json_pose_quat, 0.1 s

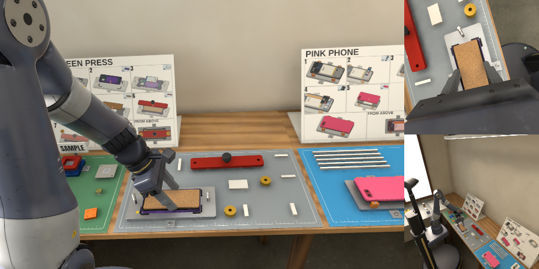R 305 -204 37, -9 -44 -89, -98 20 0, 57. Base. Camera -196 -207 596, 79 -13 -60, -20 -98 -4
{"arm": {"position": [0.305, -0.204, 0.037], "rotation": [0.178, 0.614, -0.755, 0.145], "gripper": 0.057}, "base": [0.000, 0.000, 0.000]}

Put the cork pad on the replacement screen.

{"arm": {"position": [0.305, -0.204, 0.036], "rotation": [0.178, 0.614, -0.755, 0.146], "gripper": 0.067}}
